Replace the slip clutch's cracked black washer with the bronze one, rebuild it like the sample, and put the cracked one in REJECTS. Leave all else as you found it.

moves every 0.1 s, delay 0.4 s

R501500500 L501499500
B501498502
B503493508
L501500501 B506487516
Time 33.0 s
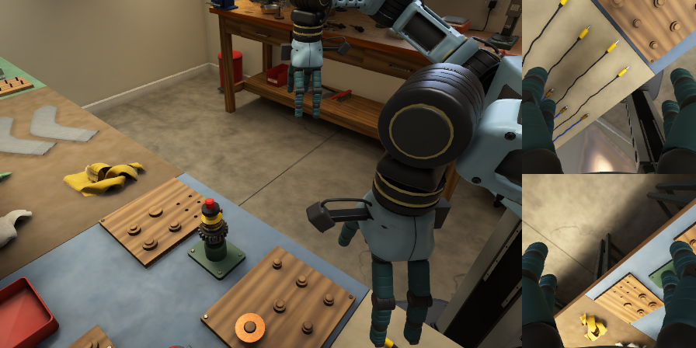C538 R520581428500600500506500400112t519434631i519566631m481566631r481434631e577540478 L530584311500600500494500600112t519566631i519434631m481434631r481566631e595543273

B509480524
R500500503 B512474532
B515468539
B519463546
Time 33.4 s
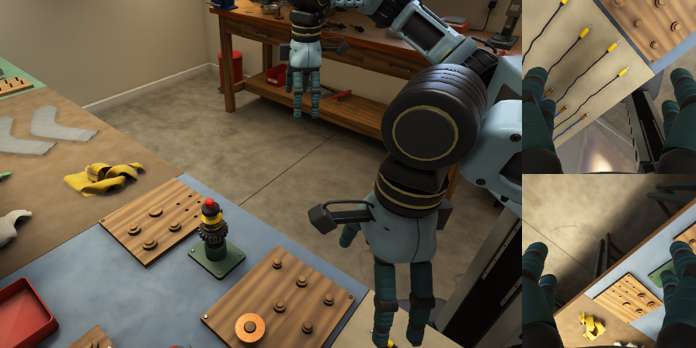C538 R518581427500600500509500400112t519434631i519566631m481566631r481434631e573540479 L531584310500600500491500600112t519566631i519434631m481434631r481566631e597543275

B521458552
B523453558
B526449563
B528446568
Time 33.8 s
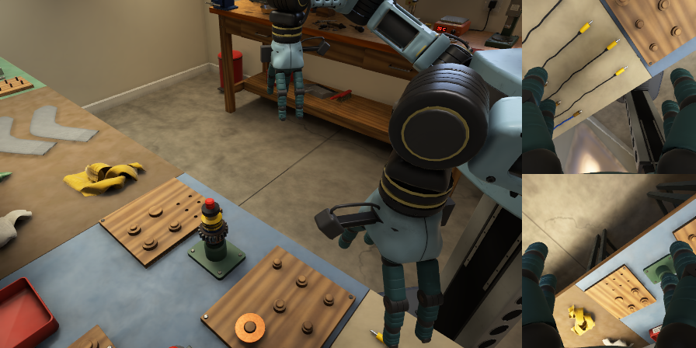C538 R506581425500600500520500402112t519434631i519566631m481566631r481434631e555540483 L532584311500600500480500598112t519566631i519434631m481434631r481566631e602543283

B530443571
B531440574
B532439576
B532438578
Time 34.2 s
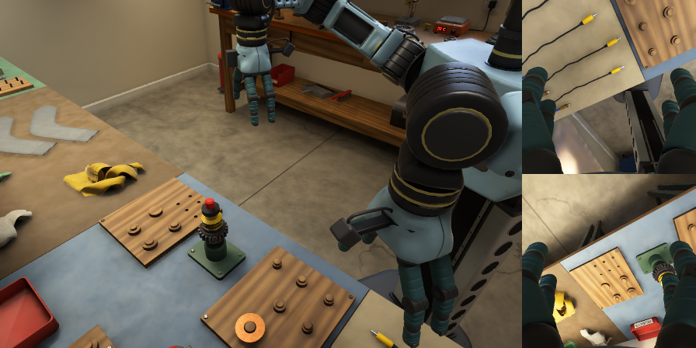C538 R490580420500600500536500407112t519434631i519566631m481566631r481434631e532540485 L534584311500600500464500593112t519566631i519434631m481434631r481566631e607543293

B533437578
B533438578
B532439577
B531440575
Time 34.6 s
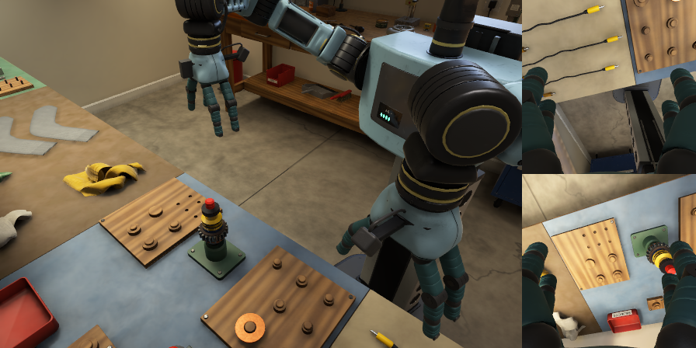C538 R466581406500600500559500419112t519434631i519566631m481566631r481434631e486540478 L537584313500600500441500581112t519566631i519434631m481434631r481566631e612543316

B530442572
B528446568
B526449563
B524453559
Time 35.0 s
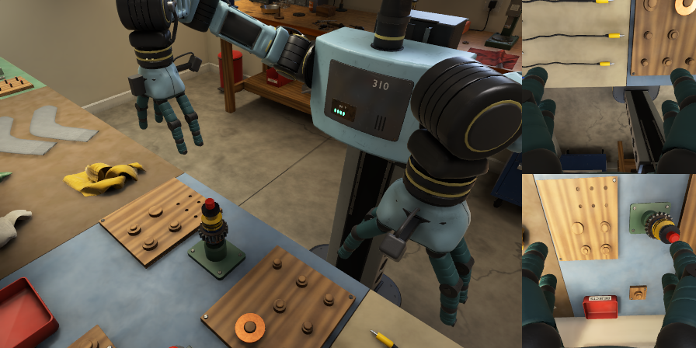C538 R450581391500600500575500433112t519434631i519566631m481566631r481434631e459540468 L539584315500600500425500567112t519566631i519434631m481434631r481566631e613543331

B522457553
B519462547
B515467540
B512473533
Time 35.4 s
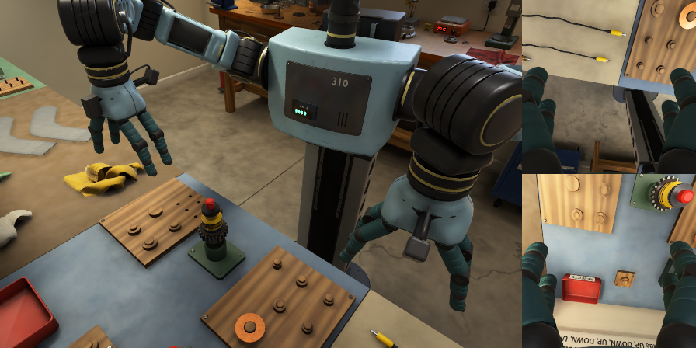C538 R438581373500600500587500450112t519434631i519566631m481566631r481434631e430540450 L540584316500600500413500550112t519566631i519434631m481434631r481566631e609543348

B510479525
B507486518
B503493510
hold
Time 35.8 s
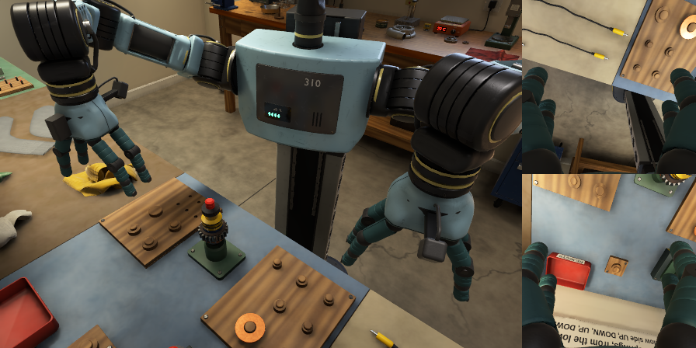C538 R432581359500600500593500463112t519434631i519566631m481566631r481434631e413540433 L541584318500600500407500537112t519566631i519434631m481434631r481566631e605543359

hold
hold
hold
hold
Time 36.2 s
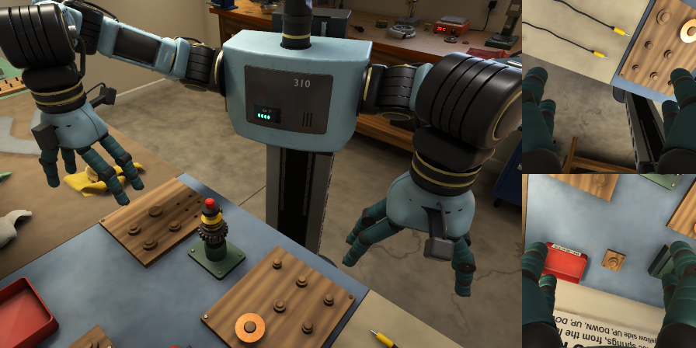C538 R430581355500600500594500467112t519434631i519566631m481566631r481434631e407540426 L542584318500600500406500533112t519566631i519434631m481434631r481566631e603543363

hold
hold
hold
R504515502500491500500t500511500i500490500m500490500r500510500 L489501512t500489500i500511500m500511500r500489500
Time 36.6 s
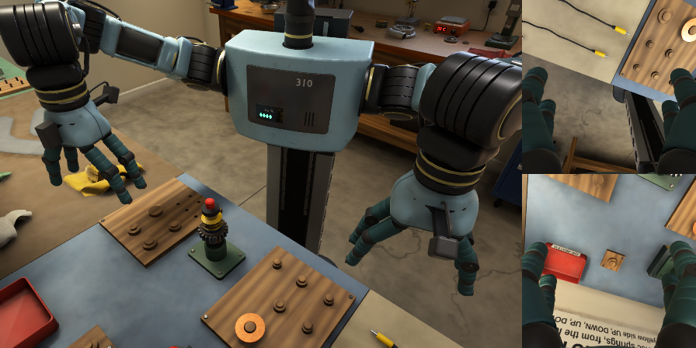C538 R431581355500600500594500467112t519434631i519566631m481566631r481434631e407540426 L542584318500600500406500533112t519566631i519434631m481434631r481566631e603543363

R506530502500483500500t500512500i500488500m500488500r500512500 L475503522t500488500i500512500m500512500r500488500
R508539502500479500500t500511500i500489500m500489500r500511500 L458505535t500489500i500511500m500511500r500489500
R506536503500480500500t500510499i500490499m500490499r500510499 L446506544500501500500t500489499i500511499m500511499r500489499
R505524503499486499500t500511500i500489500m500489500r500511500 L440507550t500489500i500511500m500511500r500489500e468485494
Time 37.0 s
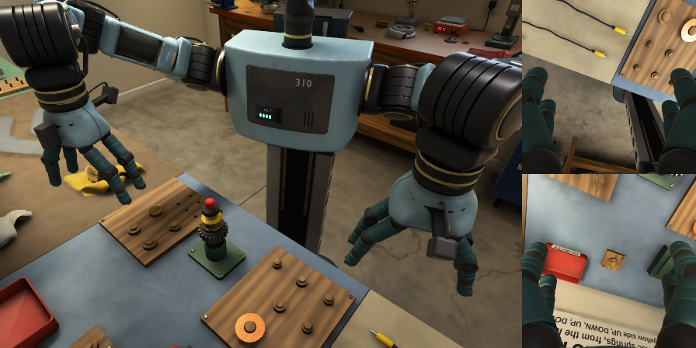C538 R431581355500600500595500467112t519434631i519566631m481566631r481434631e407540426 L542584318500600500406500533112t519566631i519434631m481434631r481566631e603543363

Rt500511500i500489500m500489500r500511500 L439508553t500489500i500511500m500511500r500489500
Rt500512500i500489500m500489500r500511500 L439508554t500488500i500512500m500512500r500488500
R501500501500500500500t500512500i500489500m500489500r500511500 L439507554t500488500i500511500m500511500r500488500
Rt500511500i500489500m500489500r500511500 L439508553t500488500i500511500m500511500r500488500e447488498
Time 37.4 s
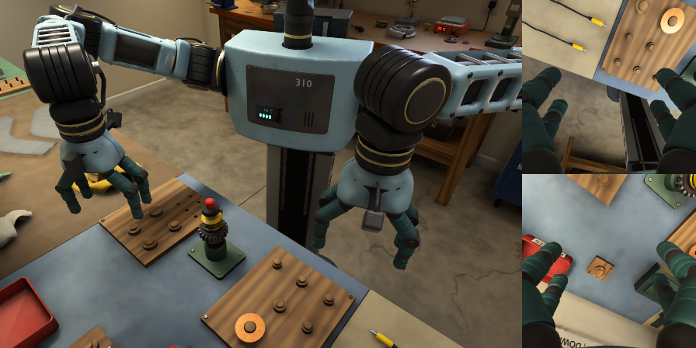C538 R434594355500600500600500492082t519452631i519550631m481550631r481450631e404545426 L525587332501600500406501534082t519548631i519450631m481450631r481550631e595539361

Rt500512500i500489500m500489500r500511500 L439508552t500488500i500512500m500512500r500488500e444489502
Rt500512500i500488500m500488500r500512500 L438508553501501501500t500488500i500512500m500512500r500488500e441491506
Rt500505500i500488500m500488500r500512500 L439508552t500490500i500512500m500512500r500488500e439494509
Rt500506500i500494500m500494500r500506500 L445509547t500495500i500507500m500507500r500494500
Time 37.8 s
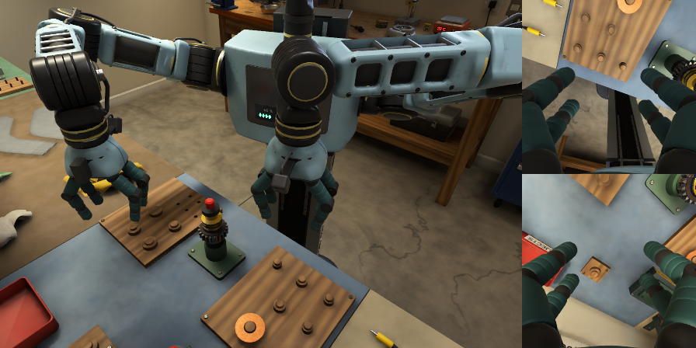C538 R434595355500600500600500494059t519464631i519539631m481539631r481461631e404545426 L506589349501600499406501534058t519536631i519461631m481461631r481538631e584535360

Rt500503500i500494500m500494500r500506500 L454510540t500497500i500506500m500506500r500494500
Rt500505499i500495499m500495499r500505499 L469515529t500497499i500504499m500504499r500496499
Rt500510497i500485496m500485496r500515496 L481518518t500491497i500512496m500512496r500487496
Rt500500499i500498500m500498500r500502500 L492514509t500496499i500506498m500506498r500494498
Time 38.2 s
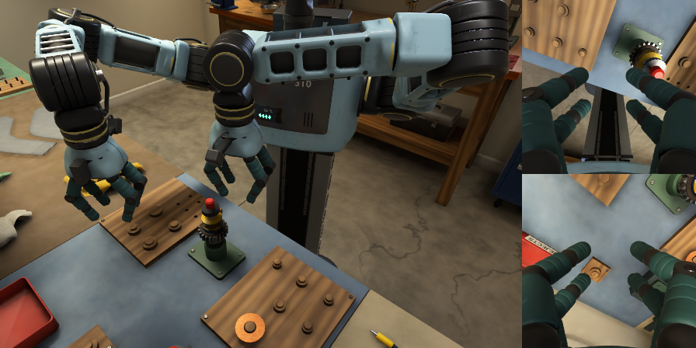C538 R434595355500600500600500494035t519475631i519526632m481526632r481474632e404545426 L485592366501600500406501535032t519522631i519474631m481474631r481525631e563531362

Rt500497500 Lt500502501i500500501m500500501r500501501
Li500496502m500496502
Rt500498501
hold
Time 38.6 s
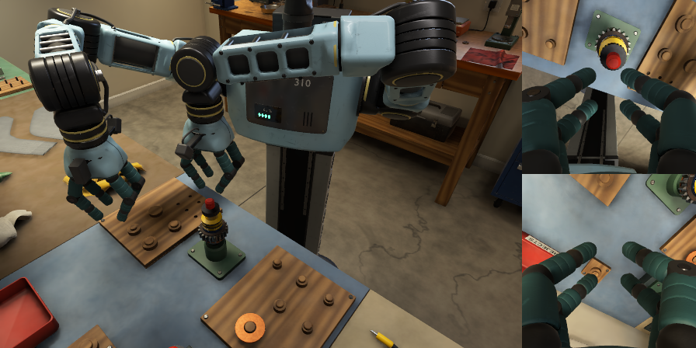C538 R434595355500600500600500494017t519483629i519516630m481516630r481484630e404545426 L473598376501600500406501535015t519515629i519484629m481484629r481515629e548533365

Ri500501500m500501500r500499500
hold
R502499501
L503499501
hold
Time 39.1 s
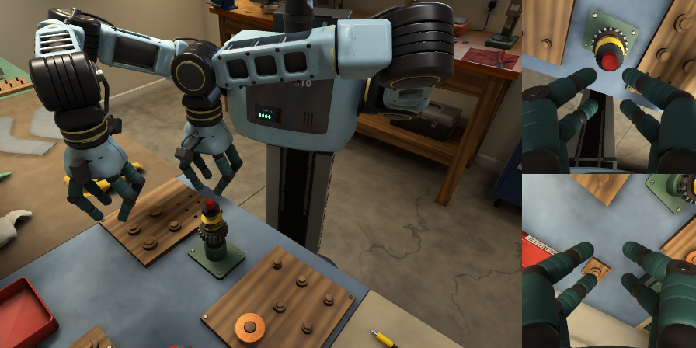C538 R434595355500600500600500494027t519479631i519521631m481521631r481479631e404545426 L473599376500600500406500535024t519520631i519480631m481480631r481520631e548533365

R502499501
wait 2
L500512500
L500523499
L500526499
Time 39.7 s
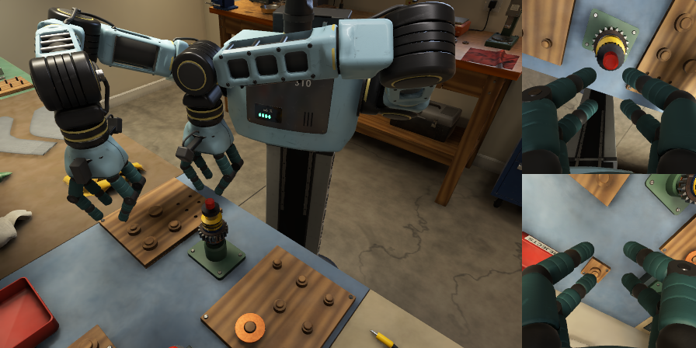C538 R434595355500600500600500494027t519479631i519521631m481521631r481479631e404545426 L473599377500600500406500535024t519520631i519480631m481480631r481520631e549533365

L501521500
L501512501
hold
hold
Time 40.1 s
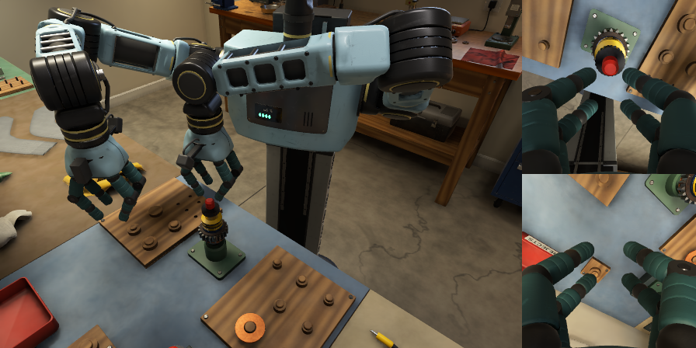C538 R434595355500600500600500494027t519479631i519521631m481521631r481479631e404545426 L473605376501600500406500535024t519520631i519480631m481480631r481520631e547535364

hold
Lt500495500i500505500m500505500r500494500
hold
Lt500495500i500505500m500505500r500494500
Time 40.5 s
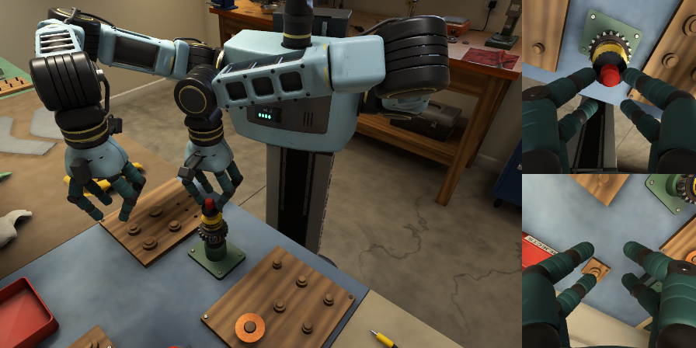C538 R434595355500600500600500494027t519479631i519521631m481521631r481479631e404545426 L473608376500600500406500535024t519520631i519480631m481480631r481520631e547536364

Lt500497500i500505500m500505500r500494500
Lt500500499i500501500m500505500r500494500
Lm500505500r500494500
Lm500505500r500494500
Lm500505500r500494500
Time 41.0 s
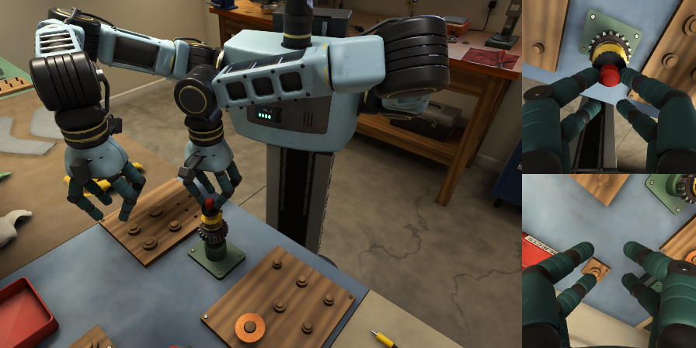C538 R434595355500600500600500494027t519479631i519521631m481521631r481479631e404545426 L473608376500600500406500535016t519516631i519484631m481485631r481515631e547536364

Lt500501500m500505500
Li500502499m500501499r500498499
Lt500490496i500517493m500515492r500485491
Lt500480491i500530483m500528482r500472480
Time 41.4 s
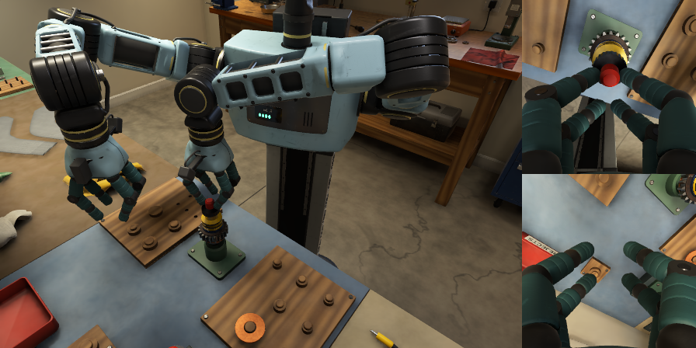C538 R434595355500600500600500494027t519479631i519521631m481521631r481479631e404545426 L473608376500600500406500535016t519517631i519484632m481490631r481509631e547536364

Lt500474487i500538475m500535473r500465472
L501496501t500476488
L501493501m500534474
L501492500
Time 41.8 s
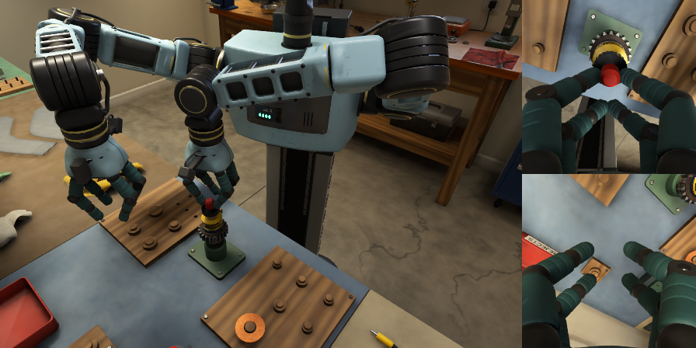C538 R434595355500600500600500494027t519479631i519521631m481521631r481479631e404545426 L473608376500600500406500535012t519515630i519487630m481494630r481504630e547536364

L501491500
L502492501
L501494501
L501495500
L501495500
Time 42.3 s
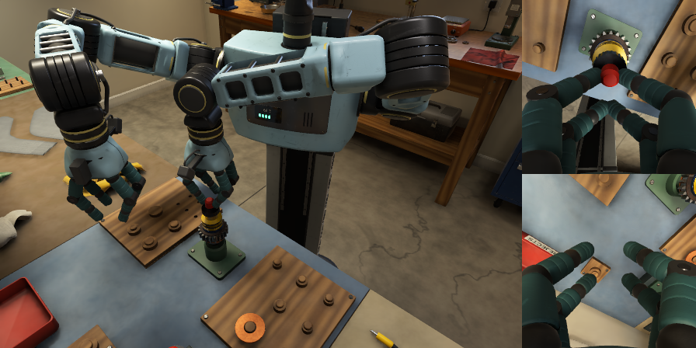C538 R434595355500600500600500494027t519479631i519521631m481521631r481479631e404545426 L473606376500600501406500535011t519514630i519487630m481494630r481504630e547536364

L502495501
L502494501
L502493501
L501493501
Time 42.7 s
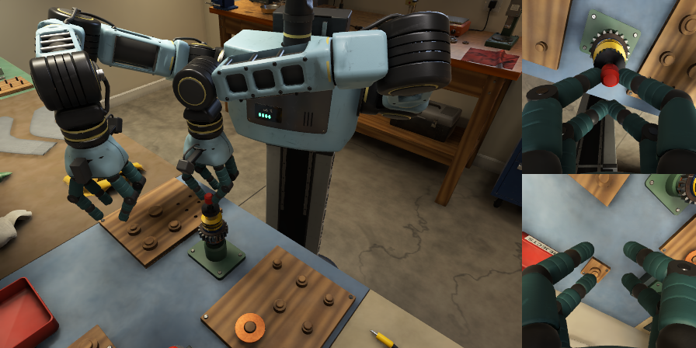C538 R434595355500600500600500494027t519479631i519521631m481521631r481479631e404545426 L473604376500600500406500535011t519514630i519487630m481494630r481504630e547535364

L501495501
hold
hold
hold
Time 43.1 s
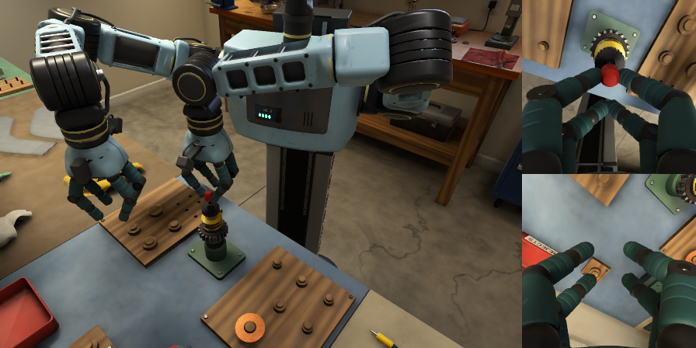C538 R434595355500600500600500494027t519479631i519521631m481521631r481479631e404545426 L473602376500600500406500535011t519514630i519487630m481494630r481504630e548535364

L513501492500497500500
R504499502500499500500 L525503482499494500500e524497493
R516502507 L539507470500489500500e538498490
R532505514500500501500 L548513464500486500500
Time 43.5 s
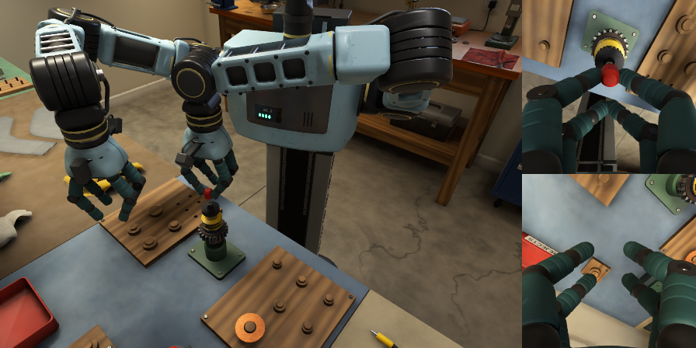C538 R434595355500600500600500494027t519479631i519521631m481521631r481479631e404545426 L473601376500600500406500535011t519514630i519487630m481494630r481504630e548534364

R550508522 L551523462500484500500
R562510528 L550532463500484500500
R567512531e513489488 L548539465500484500500
R566512531e516488485 L546542466499484499500
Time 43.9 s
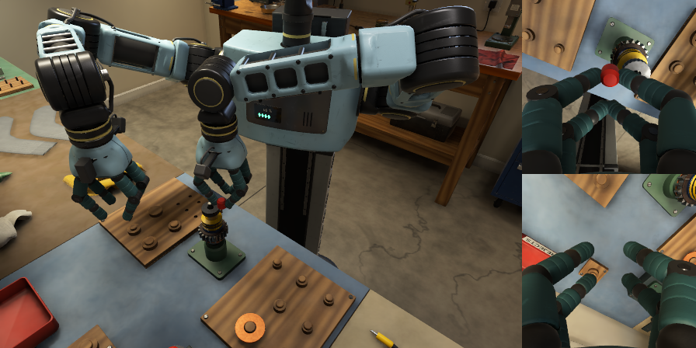C538 R438596357500600500600500494027t519479631i519521631m481521631r481479631e404545426 L484604367500600500403500524011t519514630i519487630m481494630r481504630e559534361

R556510526e516489485 L546543466499484499500
R543508521 L544543467499485499500
R526505513 L540540470500486500500
L533537475500488500500
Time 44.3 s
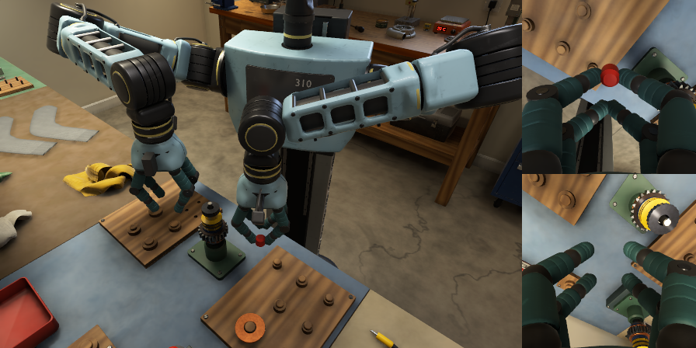C538 R457599365499600499600501494027t519479631i519521631m481521631r481479631e407543424 L499614355499600501400499507011t519514630i519487630m481494630r481504630e571537358

L522535484e513523493
L512533492499496499500e503523492
R500499501500500499500 L504527498
L501520500
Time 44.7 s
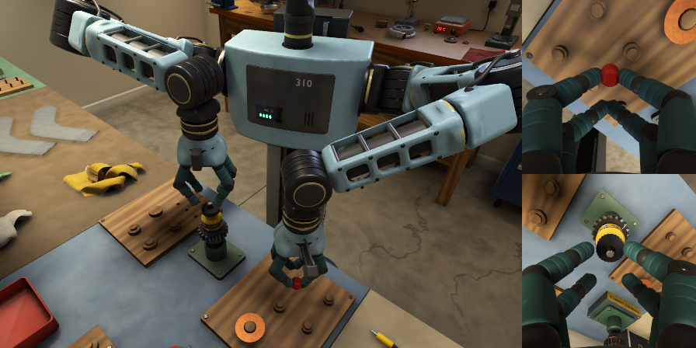C538 R471602372499600500600501494027t519479631i519521631m481521631r481479631e412539419 L513629344500600501401500489011t519514630i519487630m481494630r481504630e582543355

L500511501
hold
R500500501
hold
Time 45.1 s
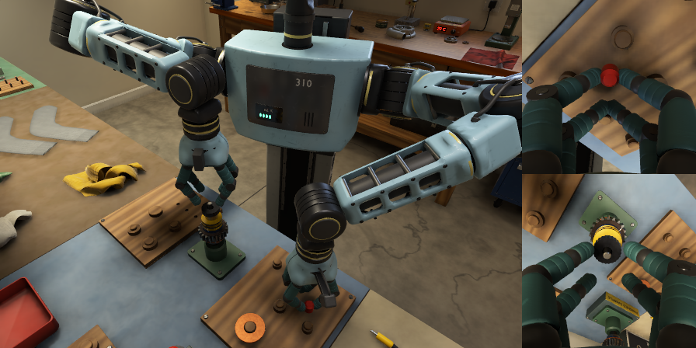C538 R472602372500600500600500494027t519479631i519521631m481521631r481479631e412539419 L518640340500600501401500484011t519514630i519487630m481494630r481504630e585551353

hold
hold
hold
R499500502
L499499501
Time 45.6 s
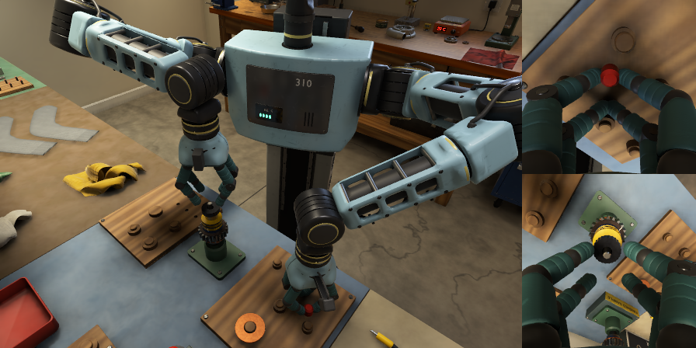C538 R472602372500600500600500494027t519479631i519521631m481521631r481479631e412540419 L518642340500600500401500484011t519514630i519487630m481494630r481504630e584552352

hold
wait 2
R501511501500503500500 L501500501500499500500t500483492i500529483m500527483r500473482
R501522501500506500500 Lt500494498i500511496m500510495r500490495
R500526501500506500500 Lt500501500i500499500m500499500r500501500
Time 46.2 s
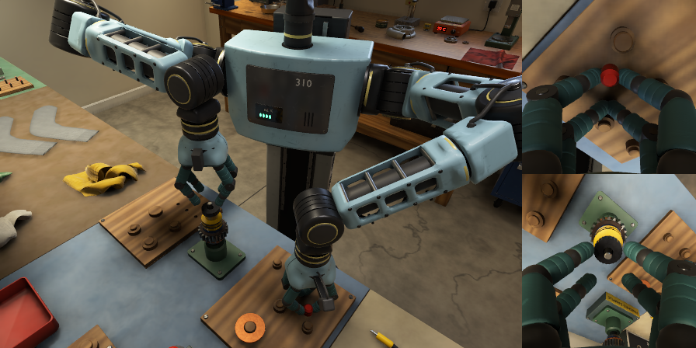C538 R471602372500600500600500494027t519479631i519521631m481521631r481479631e412540419 L517642340500600500401500484011t519514630i519487630m481494630r481504630e584552352

R500521501 L500497501t500503500i500497500m500497500r500503500
R500513501 L500484501500501500500t500504500i500495500m500495500r500505500
L499467502500502500500t500509500i500492500m500488500r500515500
L495451503500509500500t500508501m500488501
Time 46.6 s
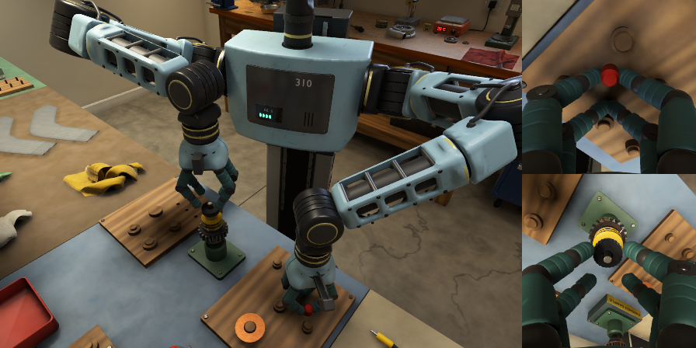C538 R472606372500600500600500491027t519479631i519521631m481521631r481479631e412541418 L517642340500600500401500483012t519515630i519487631m481494630r481504630e584552352

L490440506500518500500t500502501i500496500
L484434508500528500500m500495500r500506500e496478509
L480433510500534500500m500497500e491478508
L481442509500532500500
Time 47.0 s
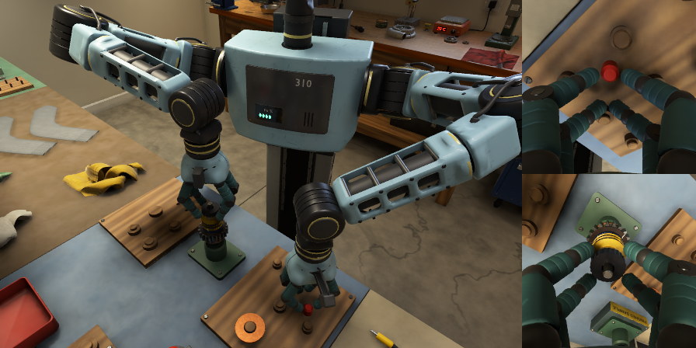C538 R471611372500600500599500488027t519479631i519521631m481521631r481479631e411542417 L517638340500600500401500484022t519520630i519482631m481488630r481510630e586550353

L485455508500526500500
L491473505500515500500
hold
L499496501500502500500
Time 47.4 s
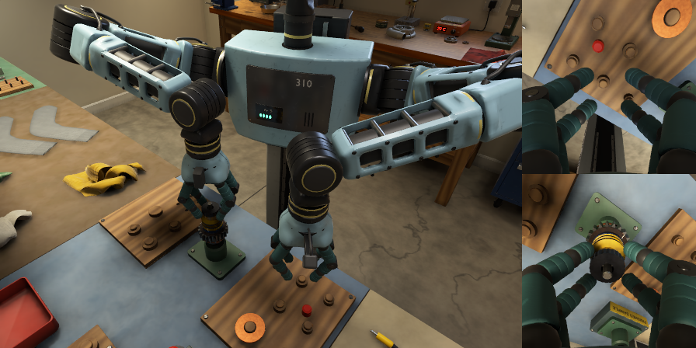C538 R471611372500600500599500488027t519479631i519521631m481521631r481479631e411542417 L512613343500600500401500517028t519522631i519478631m481479631r481521631e585541357

L500499501
hold
hold
Lt500506502i500494502m500493502r500507502
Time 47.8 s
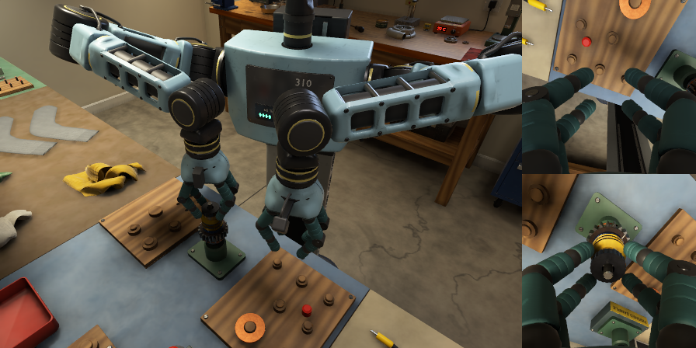C538 R471611372500600500599500488027t519479631i519521631m481521631r481479631e411542417 L509604344500600500406500534028t519522631i519478631m481478631r481522631e584540358

Lt500521504i500479504m500479504r500521504
Lt500535502i500466502m500465502r500534502
Lt500535499i500462499m500463499r500536499
Lt500525496i500472496m500472496r500528496
Lr500516497
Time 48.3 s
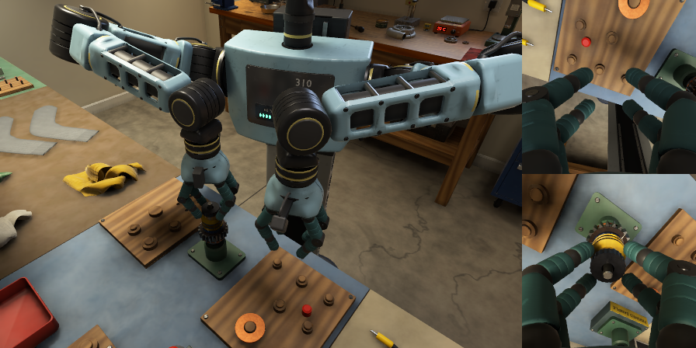C538 R471611372500600500599500488027t519479631i519521631m481521631r481479631e411542417 L508604344500600500406500535040t518529633i519472633m481472633r481528633e583539358

Li500493498m500493498
hold
Rt500505500i500494500m500494500r500506500 Lt500495500i500506500m500506500r500494500
R500499501500499500500 Lt500488500i500512500m500512500r500488500
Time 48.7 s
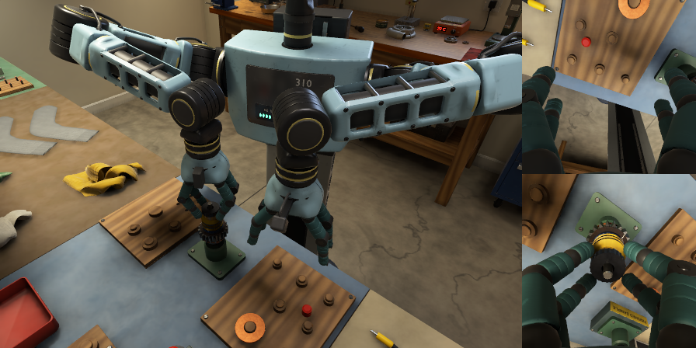C538 R471611372500600500599500488027t519479631i519521631m481521631r481479631e411542417 L508604344500600500406500535109t518563632i519438632m481438632r481561632e583540358

L500500501500499500500t500488500
R500500501500499500500t500505500i500495500m500495500r500505500 Lt500489500i500511500m500510500r500489500
R501500501500495500500t500506498i500490496m500490496r500510496 L501500501500500500500t500489500i500511500m500511500r500489500
R501500501500475500500t500512495i500480491m500480491r500521491 L501499501500501500500t500489495i500511498m500511499r500489498
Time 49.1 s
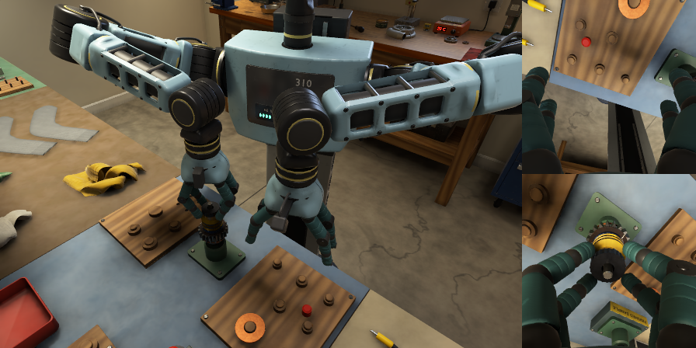C538 R471611372500600500599500488022t519481631i519519631m481519631r481481631e411542417 L509604344500600500406500535110t518563631i519437631m481437632r481563632e583540358

R501499501500453500500t500516492i500474486m500474486r500527486 Lt500489490i500511493m500511494r500490493
R501499501500436500500t500514494i500476488m500478489r500525487 Lt500483482i500512486m500511487r500488486
R500498501500429500500t499513494i500476488m500479489r500524487e497510497 Lt500486485i500516483m500516483r500484483
R500498501499426500500t498512495i500477488m500481490r500523488 Lt500489488i500513485m500514484r500486485
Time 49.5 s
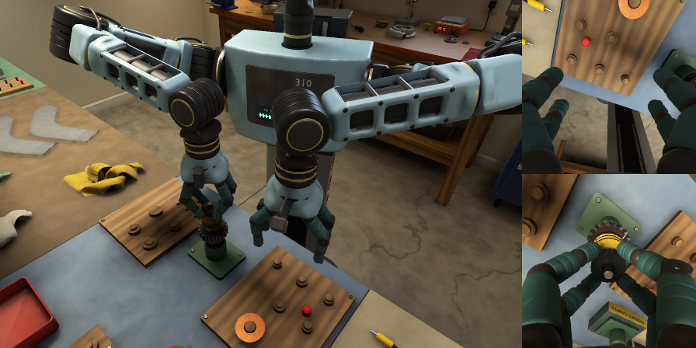C538 R471612372500600500600500498012t519486630i519514631m481513630r481485631e411543417 L509604344500600500406500535077t518545631i519452631m481452631r481547631e583540358

R500498501499426500500t498511495i500478489m500482490r500522489 Lt500492493i500510489m500511488r500490489
R500498501500426500500m500482490 Lt500498497i500508493m500508492r500492493
R500498501500426500500i500479490m500483491r500520490e497509498 Lt500497498i500502497m500502497r500498497
R500498500500426500500t498510496 Li500503498m500503498r500497498
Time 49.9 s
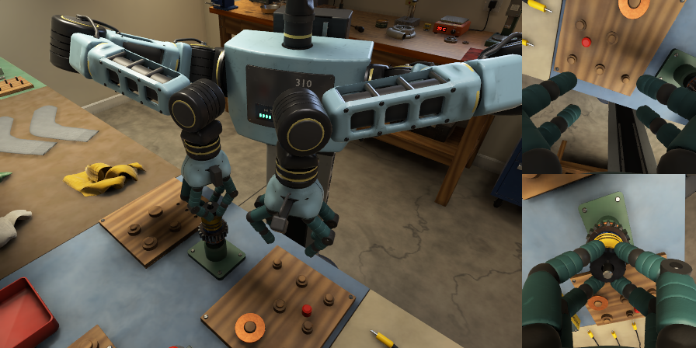C538 R472612372500600500571500571008t521489629i519513630m481509629r481488630e410547416 L509604344500600500406500535043t519528613i519469616m481469617r481531616e584540358

R500498500499426500500 Lt500498499i500502499
R500498500499426500500i500480490r500519491 Lt500495498i500507497m500507497r500493497
R501498500499426500500m500483492e498507499 Lt500498500i500502499m500502499r500498499
R501498500500426500500 Lt500500501i500500501m500500501r500500501
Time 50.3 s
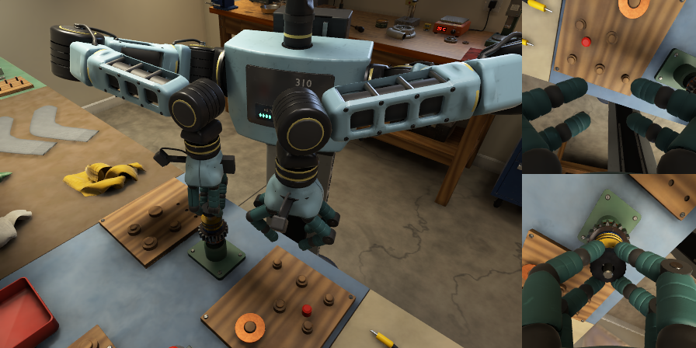C538 R471612372500600501489499599008t521489629i519513630m481510629r481488630e409551415 L508604344500600500406500535033t519524609i519475610m481475610r481525610e583540358

R501498500500426500500t498509496i500481491m500484492r500518491 Lt500502501i500498501m500498501r500502501
R501498500500427500500 L501500501
R501498500500427500500m500485492r500517492
R502498500500426499500i500482492e500506498
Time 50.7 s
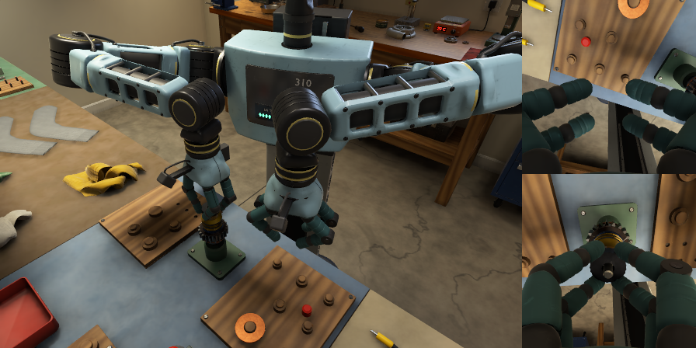C538 R471612372500600500415500553008t521489629i519513630m481510630r481488630e408554414 L508604344500600500406500535026t519521608i519479608m481479608r481521608e583540358

R502498500500426499500
R502498500500426500500
R502498501500426500500
R502498501500426500500
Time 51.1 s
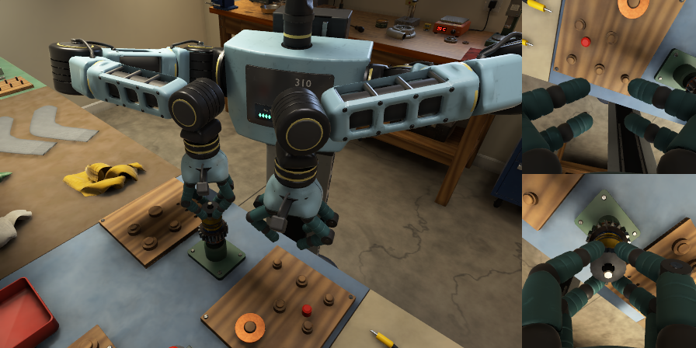C538 R471611372499600500402500478008t520489629i519513630m481510630r481488630e408557414 L508604344500600500406500535029t519522609i519477609m481477609r481522609e583540358

R502498501500426500500e499506499
R502498501500426500500
R502498502500430500500
R502498502500451500500
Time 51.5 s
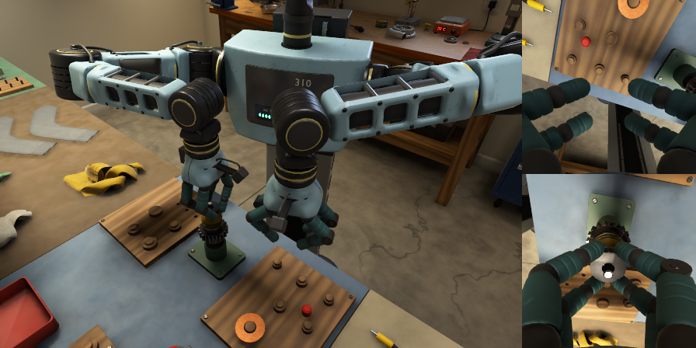C538 R471611372500600500467500406008t520489629i519513630m481510630r481488630e407560413 L508604344500600500406500535029t519523609i519477609m481477609r481523609e583540358

R502498502500475500500
hold
hold
hold
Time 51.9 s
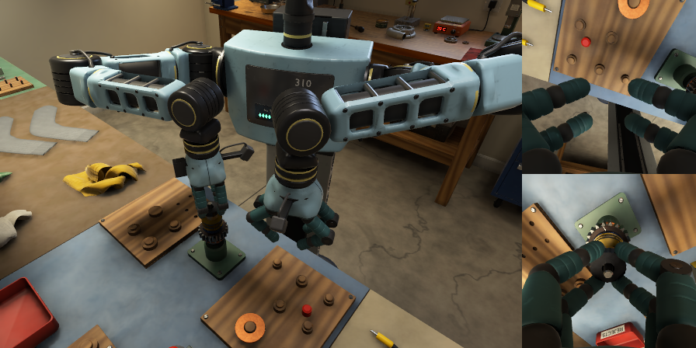C538 R471611372500600500540500408008t520489629i519513630m481510630r481488630e407562413 L508604344500600500406500535029t519523609i519477609m481477609r481523609e583539358

hold
hold
hold
L502499502
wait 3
Rt499508497
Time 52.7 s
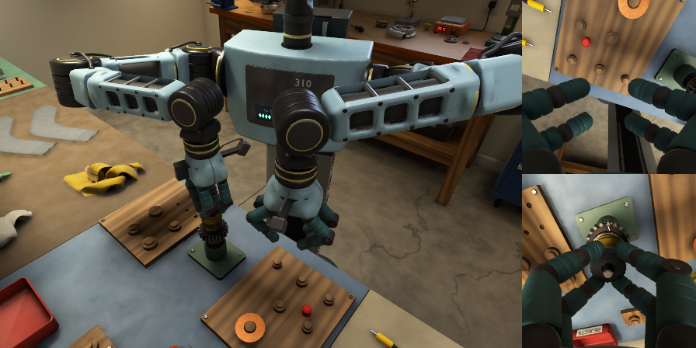C538 R471611372500600500552500414008t520488629i519513630m481510630r481488630e407563413 L508604344500600500406500535029t519523609i519477609m481477609r481523609e584539358

R502498502500501500500t499504498i500488495m500491496r500511495
R502498502500502500500t499496501i500499499m500502500r500500499
R502499502500506500500t499491502i500508501m500510502r500492501
R501499502500525500500t499491502i500509501m500512502r500491501
R501499502500548500500t499491501i500509501m500512501r500491501e502493500
R501499502501564500500t499496500r500493500
R500499501501571500500t499499500i500502500m500502500r500498500
